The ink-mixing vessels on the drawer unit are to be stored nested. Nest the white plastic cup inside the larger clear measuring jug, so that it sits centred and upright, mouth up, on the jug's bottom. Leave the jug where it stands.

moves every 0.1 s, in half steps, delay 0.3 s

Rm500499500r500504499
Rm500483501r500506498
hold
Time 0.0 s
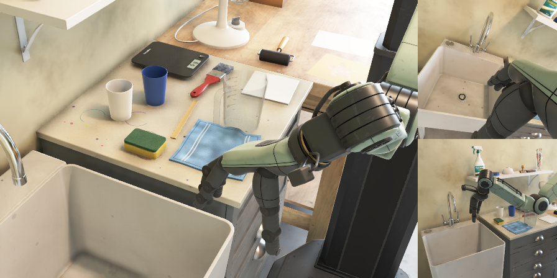C537 R515647389487598485425500567115t519487648i527625649m505626650r484626645e586633446

Rm500483500
Rm500490499
Rm500494499
hold
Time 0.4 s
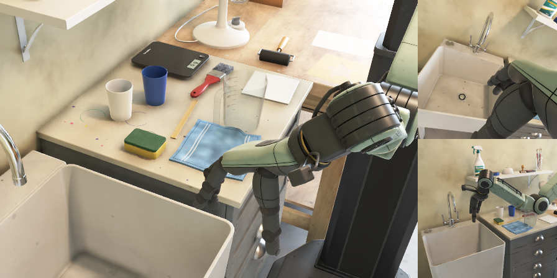C537 R515647389487598485425500567112t519487648i527625649m505611651r484632644e586633446

hold
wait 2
R494508518502498500500
R487518538506496499500
R480528559510492498500
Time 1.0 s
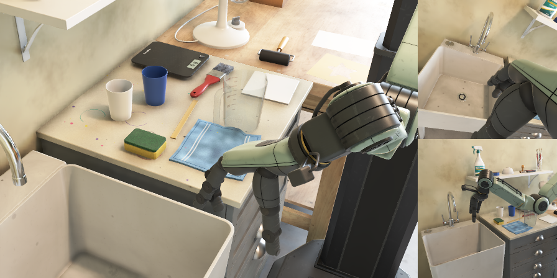C537 R515647389487598485425500567108t519487647i527625649m505603650r484632644e586633446

R473534573512490497500
R469538584514488499500
R469538590516488498500
R469538592518488498500
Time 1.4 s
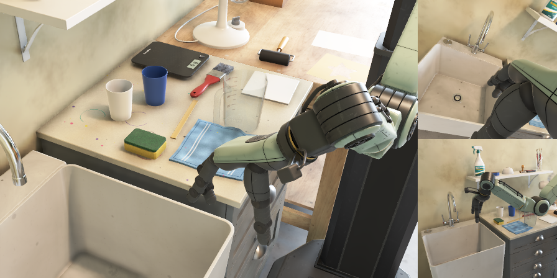C537 R512652399489599490422498563108t519487647i527625649m505603650r484632644e586638450

R468536595518486500500
R468532595516486500500
R468530595516486500500
R468530595518486500500
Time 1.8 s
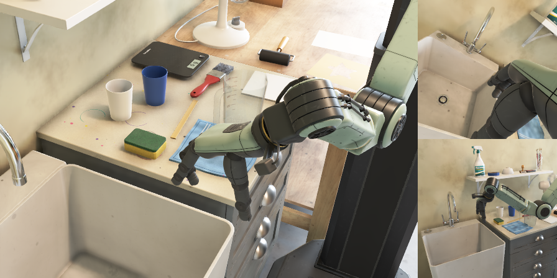C537 R505660419491600501416492554108t519487647i527625649m505603650r484632644e585647463

R468528595519486501500
R468524595517486502500
R468524596515486502500
R469522598515484502500
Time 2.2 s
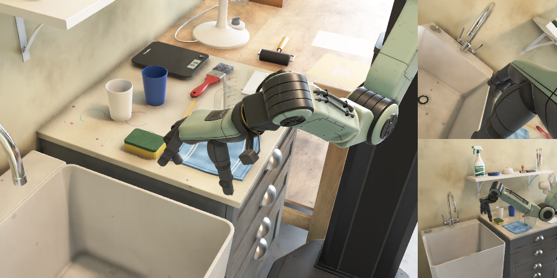C537 R498667441491599512411486543108t519487647i527625649m505603650r484632644e587655475

R469520598515484502500
R466518597514486505500
R466518597514486505500
R466518597513486503500
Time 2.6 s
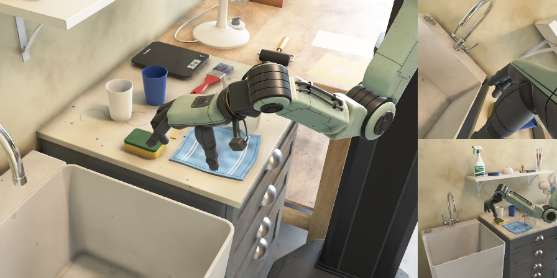C537 R491672463488597523406481530108t519487647i527625649m505603650r484632644e590660487

R464516597511486503500
R465514599509486504500
R465512599509486504500
R465512599507488504500
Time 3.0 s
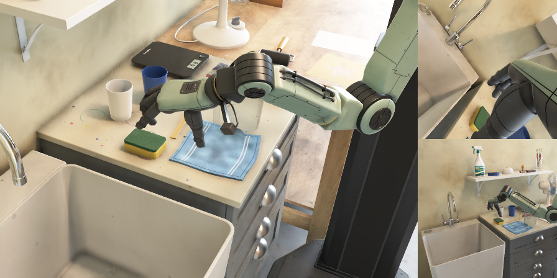C537 R483676485483594530404477517108t519487647i527625649m505603650r484632644e593664498

R465512599505488503500
R464512597502488501500
R463510600500490502500
R461508600499490502500
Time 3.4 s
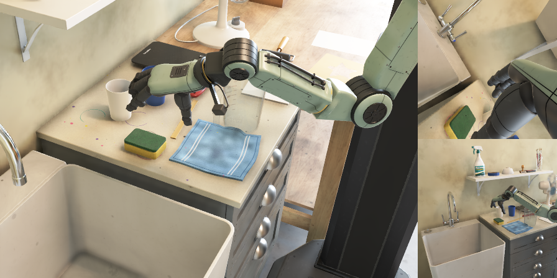C537 R475678507478592534403475506108t519487647i527625649m505603650r484632644e595666506

R461510600500492502500
R462510598500492502500
R463510592500492502500
R468508580
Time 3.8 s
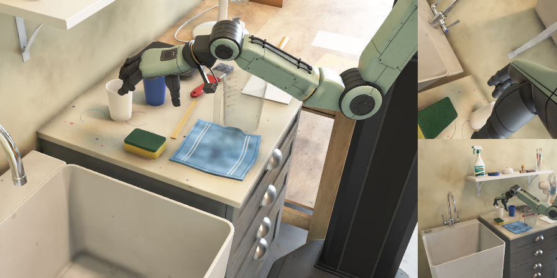C537 R467681529475591532403474498108t519487647i527625649m505603650r484632644e592665514

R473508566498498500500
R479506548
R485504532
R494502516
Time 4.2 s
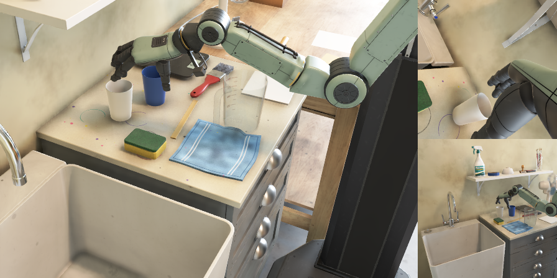C537 R460683549473591531404474493108t519487647i527625649m505603650r484632644e586662521

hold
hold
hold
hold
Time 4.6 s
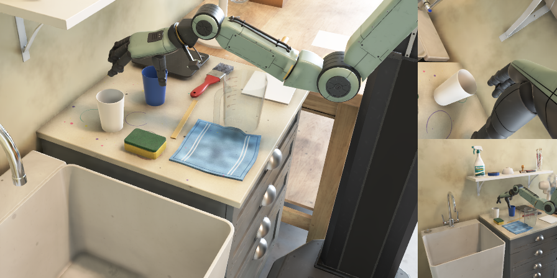C537 R457684555473591531404474493108t519487647i527625649m505603650r484632644e583660525

R497504488
R492508477500496500500
R488512468502494500500
R487516464502494500500
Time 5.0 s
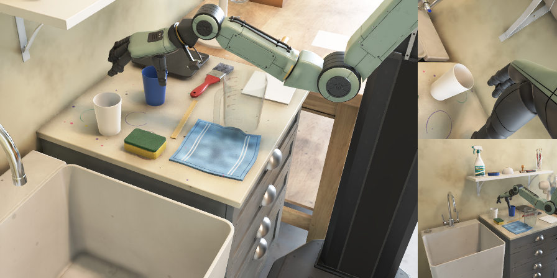C537 R457684555473591531404474493108t519487647i527625649m505603650r484632644e583660525

R487524466500494500500
R491532473
R494534483
R498536492500498500500
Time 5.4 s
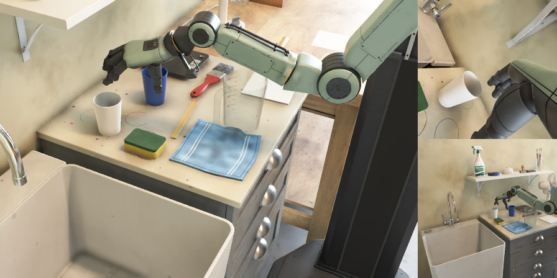C537 R454687547472591530404474489108t519487647i527625649m505603650r484632644e582660523

R500532498
R500526498
R497522497
R495516497
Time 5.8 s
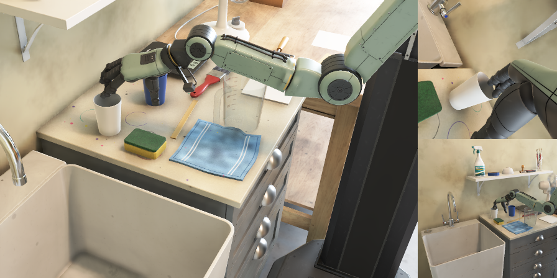C537 R453695544472591530404474487108t519487647i527625649m505603650r484632644e582660522

R495510497
R495504495
hold
hold
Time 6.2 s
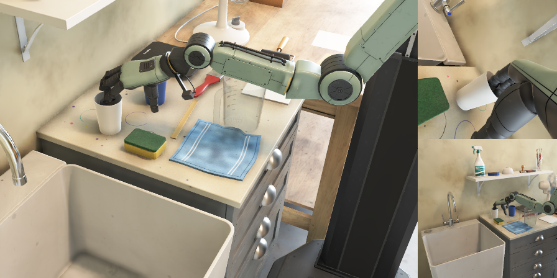C537 R452699544472591530404474487108t519487647i527625649m505603650r484632644e582661521

R500500500
hold
Rm500491500
Rm499490502
Rm499492503
Rm499492503
Rm500491501
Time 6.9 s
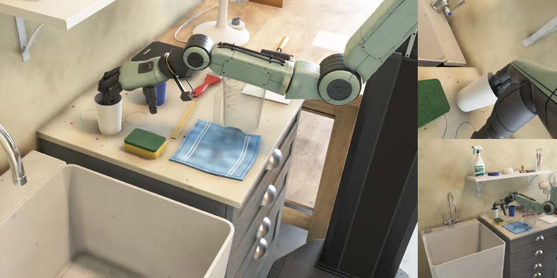C537 R452699543472591530404474487107t519487647i527625649m505602650r484632643e581660521

Rm500489500
Rm501488499
Rm500488498
Rm500488498
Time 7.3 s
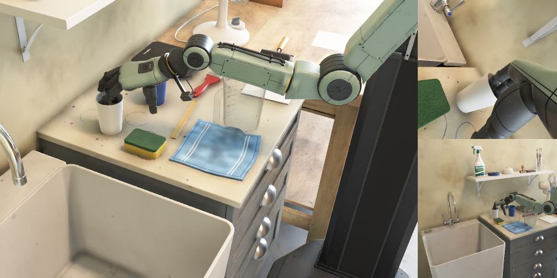C537 R452699543472591530404474487101t519487647i527625649m504590653r484632643e581660521

Ri501504499m500491498
R500502500500500500500m500493499
Ri502506498m500495499
hold
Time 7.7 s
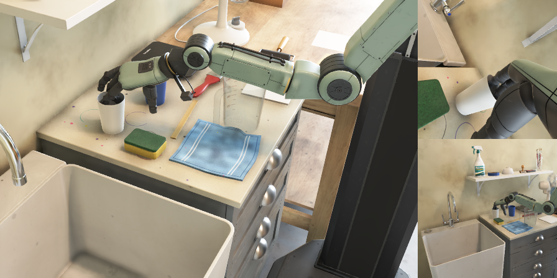C537 R452699543471591530404474487096t519487647i526622650m504582653r484632643e581660521

R500500500i503506498
R502492501
R502480501
R507464502m500496499
R515452502
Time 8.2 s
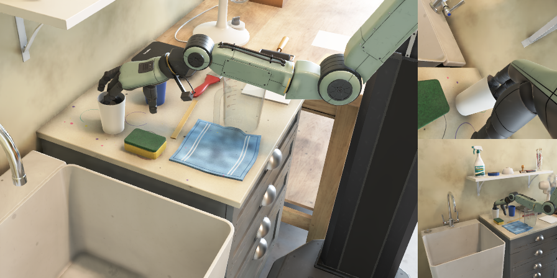C537 R452699543471591530404474487095t520487647i526621650m504582653r484632643e582660521

R528444503500498500500
R539438507500494500500
R557436513500492500500
R570434516500490500500
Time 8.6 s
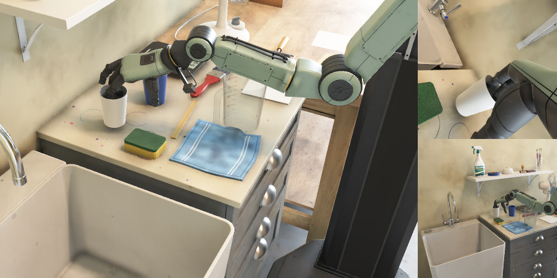C537 R454692544471591530404474487095t520487647i527620651m504582654r484632643e583661521

R581436519498488499500i501508498
R589442519498488499500
R594448520498488499500
R596454520496486499500
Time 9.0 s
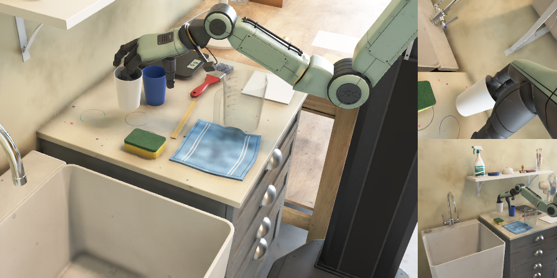C537 R465678546469591528405473482095t520487647i527620651m504582654r484632643e590664522

R598458521496486499500
R600464521498488499500i501505499
R600468521498488499500
R602472520496488499500
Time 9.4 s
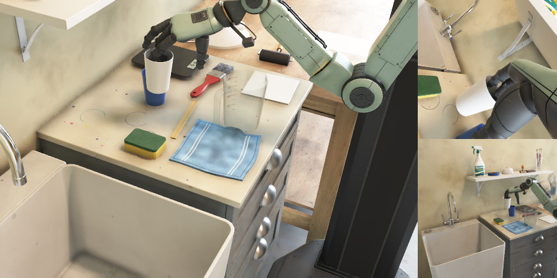C537 R485667550466591523408472473096t520487647i527621650m504582654r484632643e600667524

R604478522496488499500
R604482522497490497500i502505498m500496499
R599488519497492497500
R593492516497492497500
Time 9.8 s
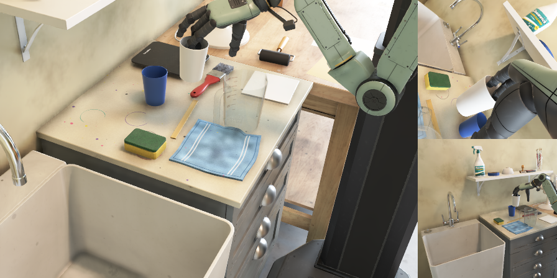C537 R507659554463591518411471465096t520487647i526621650m504582654r484632643e610669524

R578496514i501505499
R563500513500498498500
R549502508500498498500
R534502506m500496499
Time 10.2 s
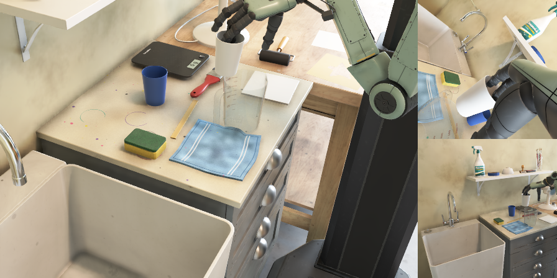C537 R529656557462591513414470459096t520487647i527621650m504582654r484632643e619670522

R517502504
hold
hold
hold
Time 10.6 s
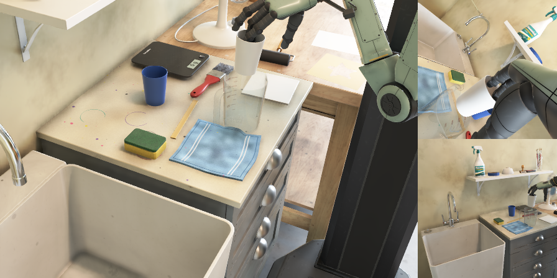C537 R540656559462591513414470458096t520487647i527621650m504582654r484632643e623671519

Rm500497499
R500506500
R500518498498500499500
R500534498i502504499
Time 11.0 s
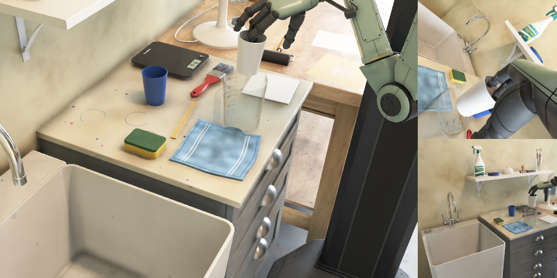C537 R541656559462592513414470458096t520487647i527621650m504582654r484632643e623671519

R500546498500500498500
R500556498499500496500
R500566498499500496500
R501568496
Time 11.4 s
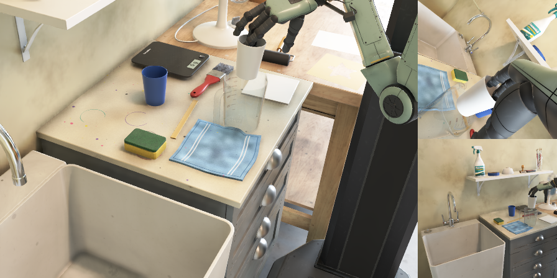C537 R541660559463592512414471458096t520487647i527622650m505583654r484632643e624671517

R501566496
R501560496
R501554498
R500550498
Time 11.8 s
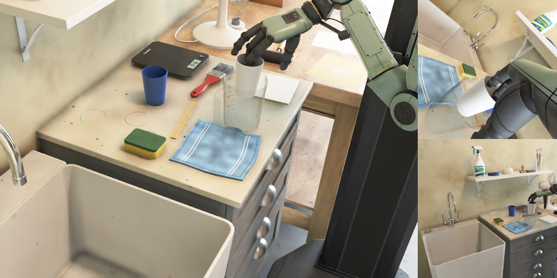C537 R541674559465593511413472458096t520487647i528621650m505583654r484632643e629671510

R500546498
R500538498
R501532498
R501526498
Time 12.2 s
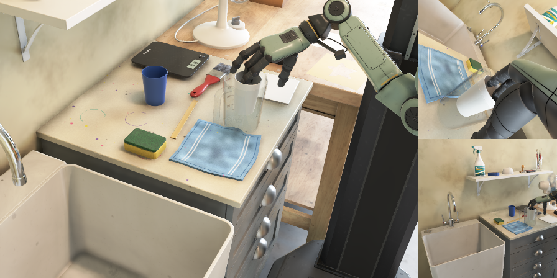C537 R541687558465593511413472458096t520487647i528621650m505583654r484632643e633670505

R500522500
R500518500
R500512500
R500506498
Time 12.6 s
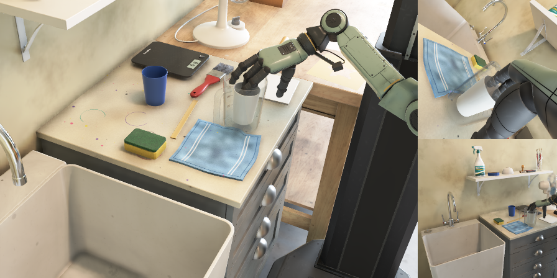C537 R541694558465593511413472458096t520487647i528621650m505583654r484632643e635670502

hold
Ri501505499
hold
hold
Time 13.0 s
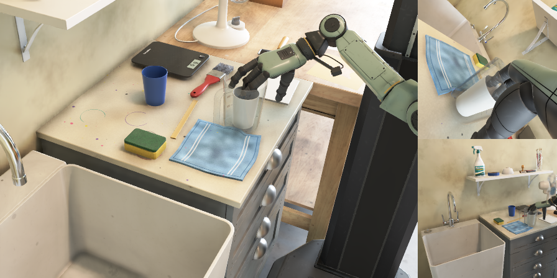C537 R541697558465593511413472458096t520487647i528621650m505583654r484632643e636670502

R498498500m500496499
R496498501
R496500501
R498502500
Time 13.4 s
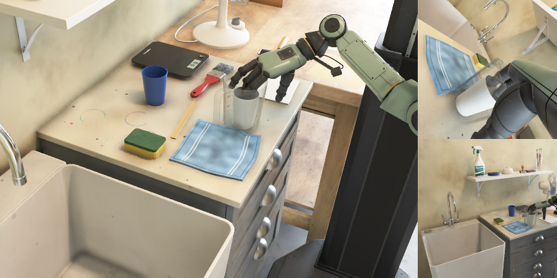C537 R541697557465593511413472459096t520487647i527622650m505583654r484632643e636670502

hold
hold
Ri500504499m500503500
Rm500512501
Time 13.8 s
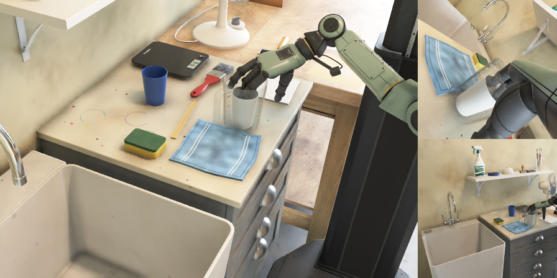C537 R540697558465593511413472458096t520487647i527622650m505583654r484632643e636670502

Rm500512501
Rm500512500
Rm500511499
Rm500506499
hold
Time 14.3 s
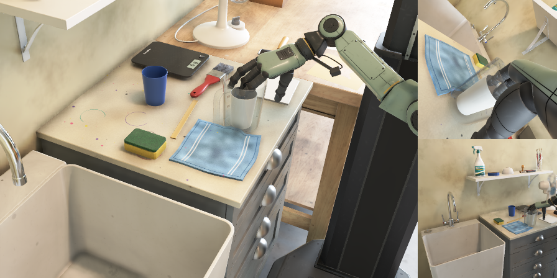C537 R540697558465593511413472459103t520487647i527625649m505593655r484632643e636670502

Rm500499500
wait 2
R500492502t500507501i500493501m501517496r500488502
R501482504t500504501i500496501m501519496r500490502
R501468506t500499500i500501500m501521496r500496501
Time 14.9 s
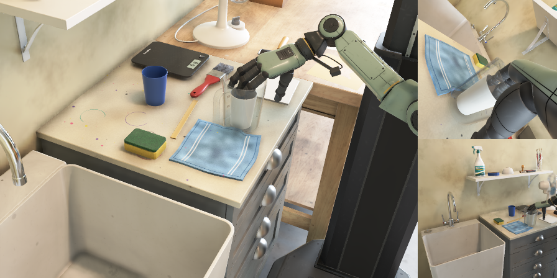C537 R540697558465593511413472458107t520487647i527625649m504601654r484632643e636670502

R501456504t500495499i500505499m500512498
R501440504
R501426504
R505414505
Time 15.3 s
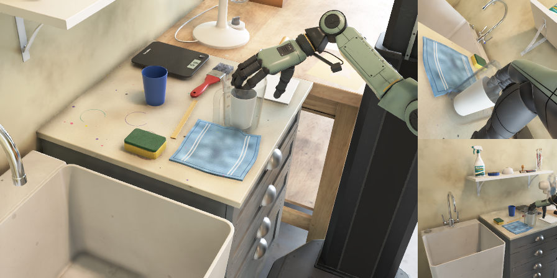C537 R540693558465593511413472459111t520491648i527622650m505619650r484623645e635670503

R514408507
R528418514
R542436519
R542460519
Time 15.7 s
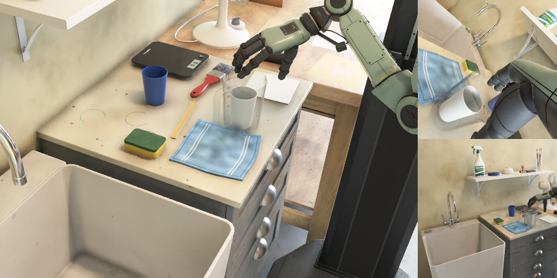C537 R541678559465593511413472458115t520487647i527625649m505625649r484626645e631671508

R532478515
R516490508
hold
hold
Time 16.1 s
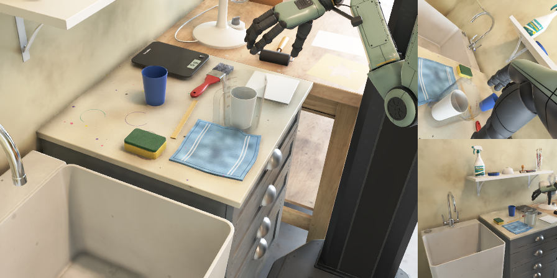C537 R548663562465593511413472459115t520487647i527625649m505625649r484626645e626671515

hold
hold
hold
hold
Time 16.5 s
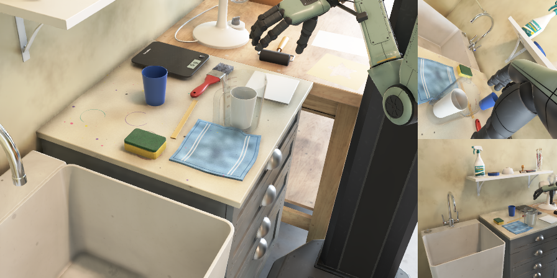C537 R551662563465593511413472458115t520487647i527625649m505625649r484626645e625671516

hold
hold
hold
hold
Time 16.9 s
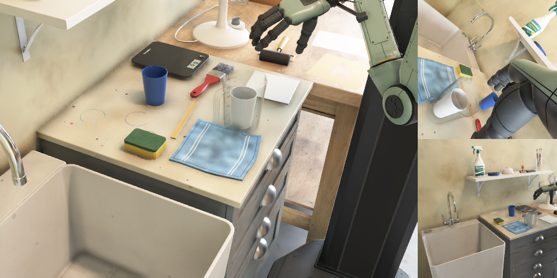C537 R551662563465593511413472458115t520487647i527625649m505625649r484626645e625671516

hold
hold
hold
hold
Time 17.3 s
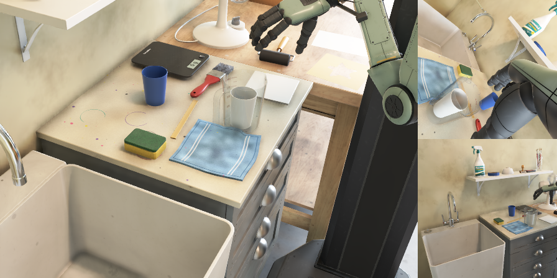C537 R551662563465593511413472458115t520487647i527625649m505625649r484626645e625671516

done
